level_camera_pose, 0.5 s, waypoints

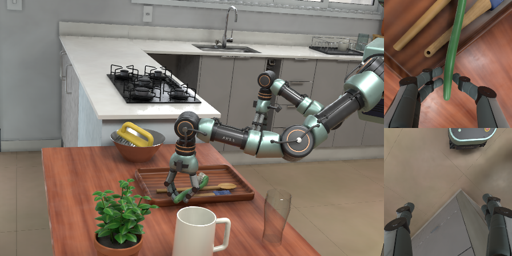R 367 668 2064, 0 100 0, -44 0 -90, 126, tips 0 -75 146, 12 74 147, -12 74 147. L 29 676 1361, 1 100 2, 92 0 -40, 17, tips 0 17 146, 12 -18 147, -12 -16 147. Camera 721, 3 31 95, 100 -9 0
R592667766500600500456500410126t500500500i500500500m500500500 L507669590501600502592500460017t500500500i500500500m500500500

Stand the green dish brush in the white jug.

L507669590501600502592500460000t500491498i500506500m500507499
